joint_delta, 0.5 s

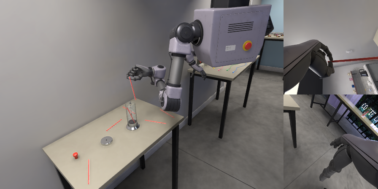R joints 55 -7 25 148 101 -49, 587 -185 134, 6 1 -100, -56 -82 -4, 96, tips 15 -12 123, 26 105 124, 5 106 125, -16 106 122, -40 102 103. L joints -18 14 116 -85 -102 9, 211 487 364, -67 74 -9, -69 -66 -31, 0, tips 15 -38 108, 21 -53 110, 5 -44 66, -12 -41 59, -28 -39 53. Torso joints 645. Base. Camera -819 598 763, 88 -15 -45, -21 -98 -8

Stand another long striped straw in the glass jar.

L489493425432496616501t501498499i500504498m500500500r500500500l500501501 B500500500
